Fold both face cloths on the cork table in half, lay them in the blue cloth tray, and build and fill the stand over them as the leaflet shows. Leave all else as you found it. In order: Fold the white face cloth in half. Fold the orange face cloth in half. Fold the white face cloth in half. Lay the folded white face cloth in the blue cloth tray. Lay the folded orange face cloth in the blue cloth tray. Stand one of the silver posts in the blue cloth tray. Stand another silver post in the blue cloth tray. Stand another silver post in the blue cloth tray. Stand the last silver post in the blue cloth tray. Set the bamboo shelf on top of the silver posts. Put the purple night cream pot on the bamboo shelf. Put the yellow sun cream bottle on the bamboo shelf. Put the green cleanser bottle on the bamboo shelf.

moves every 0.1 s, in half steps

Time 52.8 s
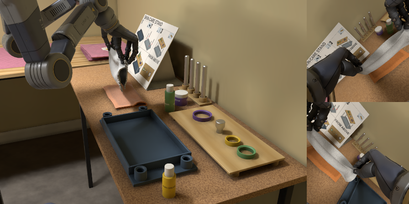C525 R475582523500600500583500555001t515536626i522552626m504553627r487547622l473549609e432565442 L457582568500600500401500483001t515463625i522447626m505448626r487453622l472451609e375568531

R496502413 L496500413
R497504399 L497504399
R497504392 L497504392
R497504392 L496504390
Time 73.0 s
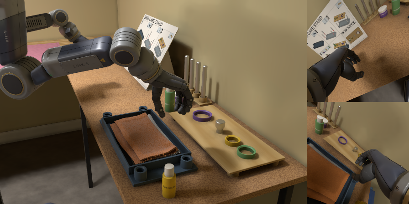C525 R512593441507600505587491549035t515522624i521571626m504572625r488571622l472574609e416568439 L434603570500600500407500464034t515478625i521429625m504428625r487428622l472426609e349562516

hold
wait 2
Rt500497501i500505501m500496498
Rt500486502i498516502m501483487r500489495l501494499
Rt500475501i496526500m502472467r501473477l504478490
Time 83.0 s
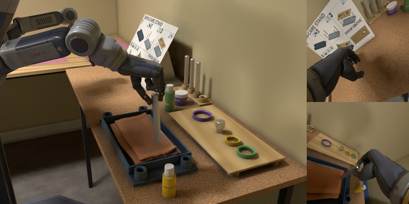C525 R501581434526596505595474516005t516532624i516560625m507545562r490543556l478542551e390562438 L440603583500600500406500465034t515478625i521429625m504428625r487428622l472426609e355562529

R455498410500506500500
R460500419500506500500
R470512443
R484520470
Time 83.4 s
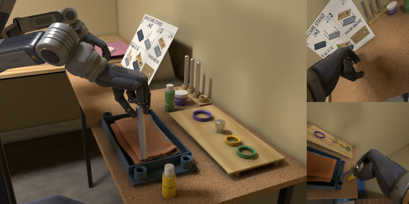C525 R492582415526596504596473511005t515532624i516560625m507545562r490543556l478542551e387561438 L440603583500600500406500465034t515478625i521429625m504428625r487428622l472426609e355562529

R493516488499502503500
hold
hold
hold
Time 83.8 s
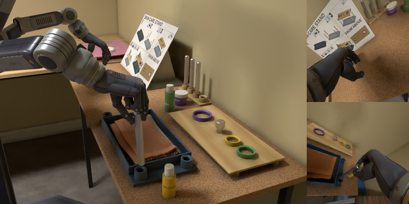C525 R491584413525597503596475511005t516532624i516560625m507545562r490543556l478542551e386561438 L440603583500600500406500465034t515478625i521429625m504428625r487428622l472426609e355562529

hold
hold
R499498503
hold
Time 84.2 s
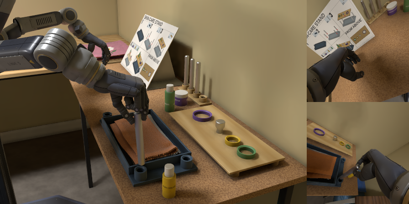C525 R491584413525597503596475511005t515532624i516560625m507545562r490543556l478542551e386561438 L440603583500600500406500465034t515478625i521429625m504428625r487428622l472426609e355562529

hold
hold
R503504498498500504500
R506512494496500509500
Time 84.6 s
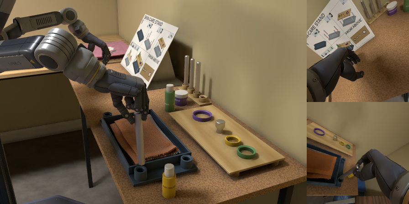C525 R491584413524597503596476511005t516532624i516560625m507545562r490543556l478542551e387561438 L440603583500600500406500465034t515478625i521429625m504428625r487428622l472426609e355562529

R502518496496500509500
R500522500
R498524501
R497524499
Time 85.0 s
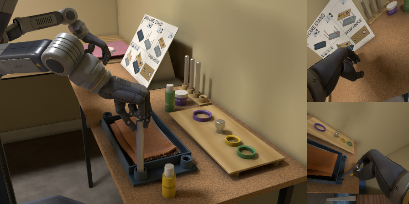C525 R492589413520598501597480511005t516532624i516560625m507545562r490543556l478542551e388562438 L440603583500600500406500465034t515478625i521429625m504428625r487428622l472426609e355562529

R497524499
R498524501
hold
R498502501
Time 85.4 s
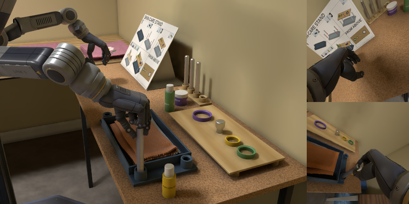C525 R492593413520598501597480511005t516533624i516560625m507545562r490543556l478542551e387561438 L440603583500600500406500465034t515478625i521429625m504428625r487428622l472426609e355562529

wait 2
Rt500507498i501493498
R500498500t500501500i500499500
R500496500t500498500i500502500
R500490500t500497500i500503500
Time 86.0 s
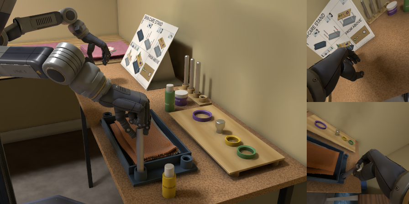C525 R492593413520598501597480511007t515531624i515562626m507545562r490543556l478542551e387561438 L440603583500600500406500465034t515478625i521429625m504428625r487428622l472426609e355562529

R498466501t500497500i500504500
R501446509t500493500i499508500m500500502r500499502l500499501
R513450537500498500500t500490500i500511500m500497504r500496504l501497503
R525466567502496499500t500491500i500509500m500499507r500499505l501498505
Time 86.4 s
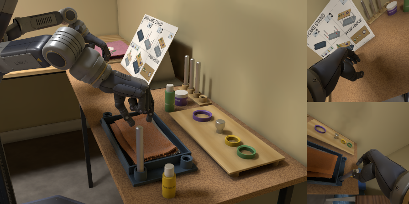C525 R493585416520598501597480512017t515524624i515569626m507544564r490542557l478540552e390562438 L440603583500600500406500465034t515478625i521429625m504428625r487428622l472426609e355562529

R533482588501494497500m500500506r500499503
R536494597499494498500m500500506r500500506l500500502
R536498602502494499500m500500505l500501503
R536498602502494499500r500499505
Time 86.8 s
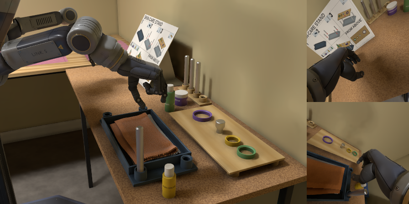C525 R501583437521598503596479516025t515519624i515574626m507543572r490540564l478539556e393563438 L440603583500600500406500465034t515478625i521429625m504428625r487428622l472426609e355562529

R537500599501494497500r500500502l500500503
R537500599501494497500
R535500600502494499500m500500501
R535500600502494499500l501500501
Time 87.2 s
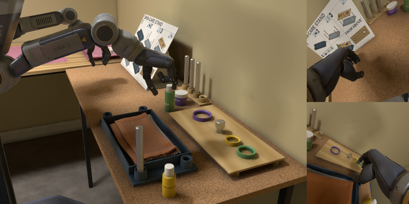C525 R509583458522598504595478520025t515519624i515574626m507543574r490540566l478539559e402566440 L440603583500600500406500465034t515478625i521429625m504428625r487428622l472426609e355562529

R537500599501494497500
R537500599501494497500
R534498599501494497500
R534498599502494499500
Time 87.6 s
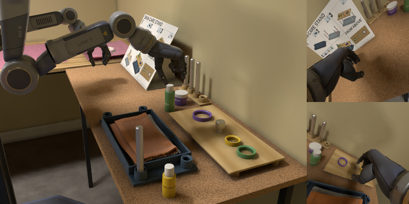C525 R518583480523597505594477524025t515519624i515574626m507543574r490540566l479539560e413568447 L440603583500600500406500465034t515478625i521429625m504428625r487428622l472426609e355562529

R536500597502494499500
R536500597501494497500
R535498600501494497500
R535498600501494497500
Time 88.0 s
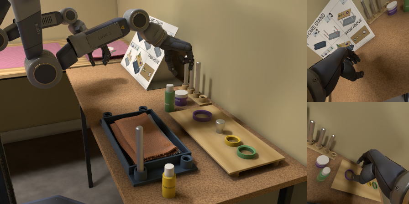C525 R526583502523597507593476528025t515519624i515574626m507543574r490540566l479539560e425567457 L440603583500600500406500465034t515478625i521429625m504428625r487428622l472426609e355562529

R534498599
R536498597502494499500e544476564
R537498599502494499500
R536500597501494497500
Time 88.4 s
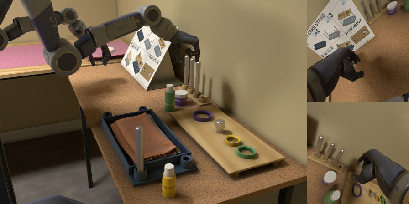C525 R534583524523597508591475532025t515519624i515574626m507543574r490540566l479539560e435562471 L440603583500600500406500465034t515478625i521429625m504428625r487428622l472426609e355562529

R533500588501494497500
R529498578
R522498559502496499500
R513498541
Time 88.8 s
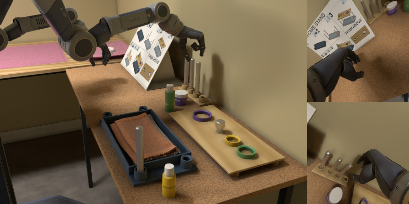C525 R541583542524597509590475535025t515519624i515574626m507543574r490540566l479539560e444555481 L440603583500600500406500465034t515478625i521429625m504428625r487428622l472426609e354562529

R506500517
hold
hold
R498498497
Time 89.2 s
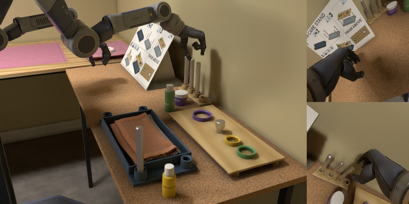C525 R542583545524597509590474536025t515519624i515574626m507543574r490540566l479539560e445553483 L440603583500600500406500465034t515478625i521429625m504428625r487428622l472426609e354562529

hold
hold
R498498497
hold
hold
R498500497
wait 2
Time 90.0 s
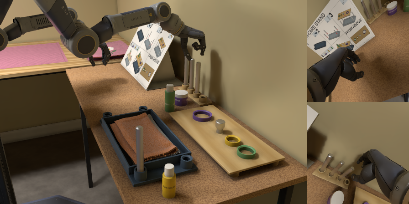C525 R542583544524597509590474535025t515519624i515574626m507543574r490540566l479539560e445554483 L440603583500600499406500465034t515478625i521429625m504428625r487428622l472426609e354562529

R511506503t500502500i500498500
R519518507t500507499i500493499m500500499r500500499l500500499
R515532505t500502500i500498500m499500500r500500501l500499500
R504540500t500506499i500493499m500500499r500500499l500500499
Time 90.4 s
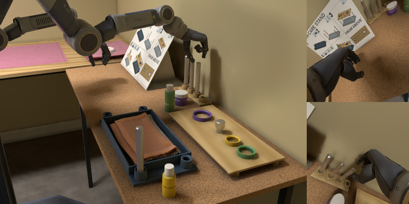C525 R545587546524597509590474535019t515523624i515570625m506543574r490540566l479539559e447552483 L440603583500600499406500465034t515478625i521429625m504428625r487428622l472426609e354562529

R501538497t500500501i499500500m500500501r500500501l500500501
R499530498t500504499i500495499m500501500r500500499l501500500
R497516499t500499500i500502500m500500501r500500501l500500501
R496506498t500499500
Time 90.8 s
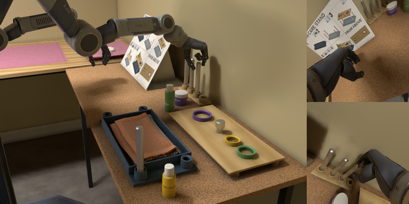C525 R545594546524597509590474535015t515525624i515568625m506544574r490540566l479539559e447552483 L440603583500600500406500465034t515478625i521429625m504428625r487428622l472426609e354562529

hold
hold
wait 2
Rt500505500i500497500
hold
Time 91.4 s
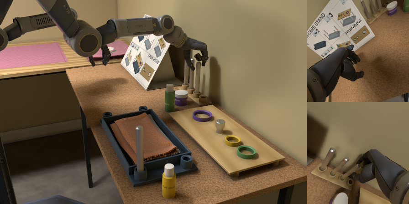C525 R545594545524597509590474535016t515525624i515569625m506543575r490540566l478539560e447553483 L440603583500600499406500465034t515478625i521429625m504428625r487428622l472426609e354562529

Ri500497500
Rt500504500i500497500
R499498498t500503500i500497500
Rt500503500i500497500
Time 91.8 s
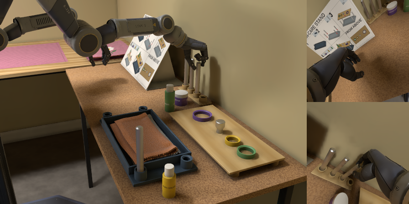C525 R545594546524597509590474535009t515530624i516566625m506543575r490540566l478539560e447552483 L440603583500600500406500465034t515478625i521429625m504428625r487428622l472426609e354562529

Rt500503500i500497500
Rt500503500i500497500
Rt500503500i500496500
Rt500499500i499500500
Rt500505499i500495499m500500499r500500499l501500499
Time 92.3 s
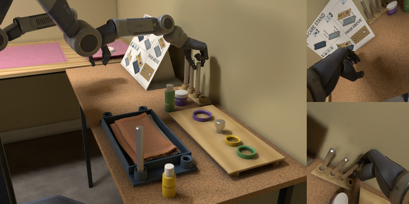C525 R545594546524597509590474535007t515531624i515564625m506543575r490540566l478539560e447552483 L440603583500600499406500465034t515478625i521429625m504428625r487428622l472426609e354562529

Rt501510497i502490497m500500497r500500497l501500497
Rt501514496i502487496
Rm500500497r500500497
R499488498t501514496i502487496m500500497r500500497l501500497
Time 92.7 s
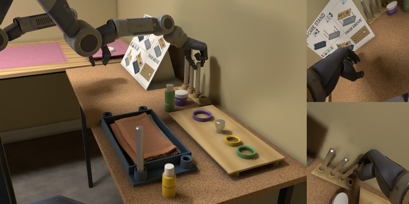C525 R545594545524597509590474535004t515533624i515562625m507543571r490540563l479539557e447552483 L440603583500600499406500465034t515478625i521429625m504428625r487428622l472426609e354562529

R499470498m500500497r500500497
R498452492m500500497r500500497
R494444478502502499500m500500497r500500497l500500498
R489454451500506500500
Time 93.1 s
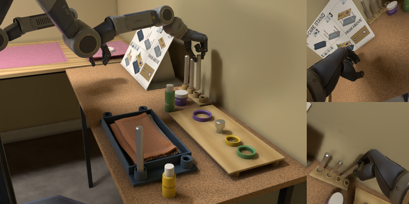C525 R544586544524596510590474535004t515534624i516562625m507544568r490540560l479539554e446553482 L440603583500600499406500465034t515478625i521429625m504428625r487428622l472426609e354562529

R483476419500510500500m500500497r500501497l500500498
R480492398499512503500
R480496390499514503500m500500497l500501498
R481496392498514501500
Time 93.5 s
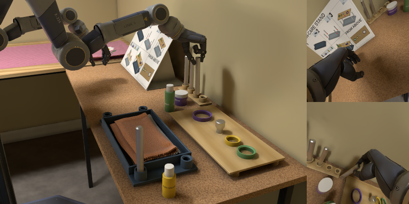C525 R540583521524597507593475526004t515534624i516562625m507544565r491541557l479540552e439560473 L440603583500600499406500465034t515478625i521429625m504428625r487428622l472426609e354562529

R479498393498514501500m500501498r499501499
R479496393501514502500
R479496393501514502500r499501499l500501499
R479496393499512503500
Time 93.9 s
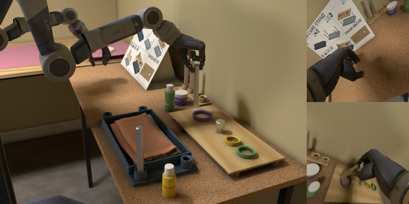C525 R536582498524597505596476516005t515534624i516562625m507545563r490542556l478541551e431565463 L440603583500600499406500465034t515478625i521429625m504428625r487428622l472426609e355562529

R479496393498512501500
R479498393498514501500r500502499l500501500
R479498393498514501500
R479496396499514503500
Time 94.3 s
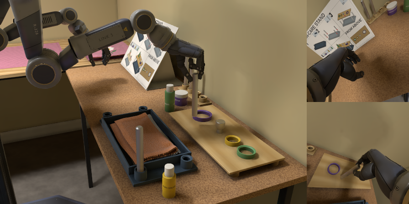C525 R532582477524597502597476508005t515534624i516562625m507545563r490543556l478542551e425567456 L440603583500600500406500465034t515478625i521429625m504428625r487428622l472426609e355562529

R479496396499514503500
R479496393498514501500
R479496393498512501500
R479496393501512502500
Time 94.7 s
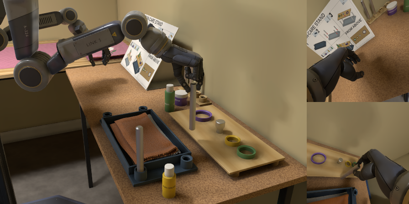C525 R527581451522598499597478497005t515534624i516562625m507545563r490543556l478542551e420568452 L440603583500600500406500465034t515478625i521429625m504428625r487428622l472426609e355562529

R478496394501514502500
R478496399498514501500
R481496404498512501500
R485504425498510501500
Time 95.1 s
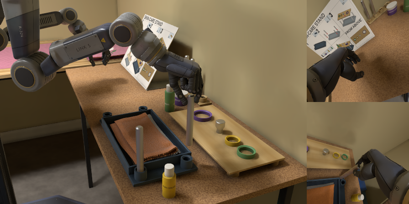C525 R524581432521598497597479489005t515534624i516562625m507545563r490543556l478542551e419568451 L440603583500600500406500465034t515478625i521429625m504428625r487428622l472426609e355562529

R491516454
R494518478500504500500
R498508492
hold
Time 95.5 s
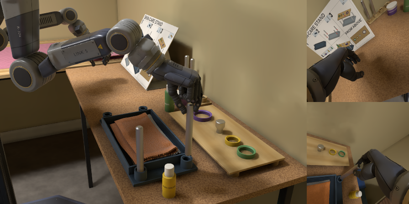C525 R523584425521598496597479486005t515534624i516562625m507545563r490543556l478542551e418568451 L440603583500600500406500465034t515478625i521429625m504428625r487428622l472426609e355562529

hold
hold
Rt502514496
hold
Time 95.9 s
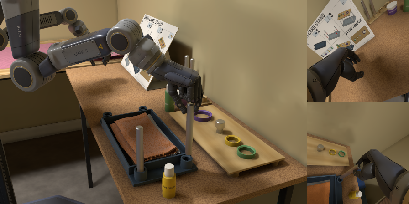C525 R523584425521598496597479485005t515534624i516562625m507545563r490543556l478542551e418568451 L440603583500600500406500465034t515478625i521429625m504428625r487428622l472426609e355562529

R497498502
hold
hold
hold
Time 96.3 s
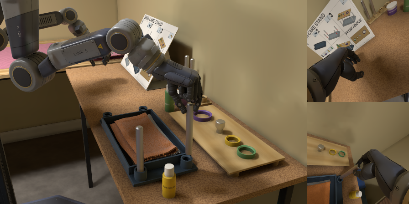C525 R523584425521598496597479486005t515534624i516562625m507545563r490543556l478542551e418568451 L440603583500600500406500465034t515478625i521429625m504428625r487428622l472426609e355562529

R496504498501500502500
R493510497502500503500
R493516497
R495522499
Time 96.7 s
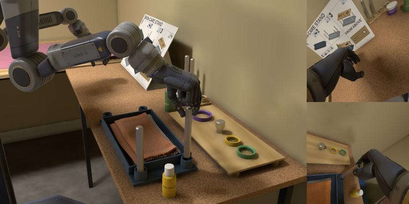C525 R522587425519598497597481485005t515534624i516562625m507545563r490543556l478542551e418568451 L440603583500600500406500465034t515478625i521429625m504428625r487428622l472426609e355562529

R497524499
R498524501
R498524501
R498522501
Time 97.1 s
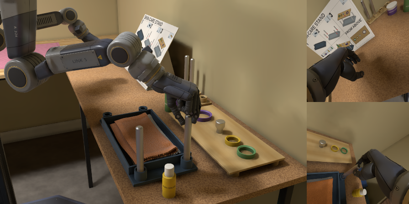C525 R522593425519598497597481485005t515534624i516562625m507545563r490543556l478542551e415568450 L440603583500600500406500465034t515478625i521429625m504428625r487428622l472426609e355562529

R497512499
hold
R497502499
hold
Rt502510497i501491497
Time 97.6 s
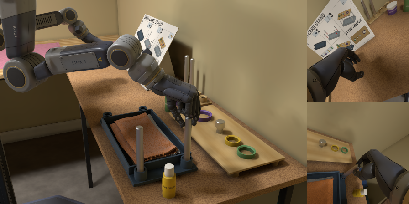C525 R522593425519598497597480485004t515534624i516562625m507545563r490543556l478542551e415568450 L440603583500600500406500465034t515478625i521429625m504428625r487428622l472426609e355562529

R497500499t501503499i500497499
R497498499t500499500i500501500
R498494501t500498500i500502500
R498486501t500497500i500503500
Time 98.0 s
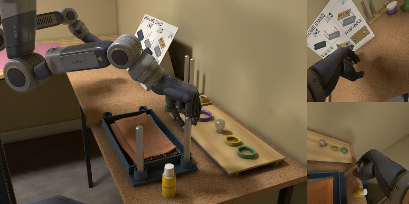C525 R522593425519598497597481485008t515532625i516564625m507545563r490543556l478542551e415568450 L440603583500600500406500465034t515478625i521429625m504428625r487428622l472426609e355562529

R498464501t500496500i500504500
R498446508500498500500t500487500i500511500m500499505r500498504l501498503
R503450540500492500500i500509500m500500506r500499503l500499503
R507468577500488500500m500500506r500498507l501498506
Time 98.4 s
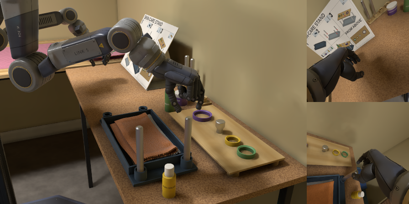C525 R523584431519598498597481489023t515520625i516574625m507544568r490542559l478541553e418568451 L440603583500600500406500465034t515478625i521429625m504428625r487428622l472426609e355562529

R508484598499486498500m500500506r500499504l500499503
R509494607501484497500m499499505l500500502
R510500609502482499500r500500502l501499503
R511502606502482499500m500500502r500500502
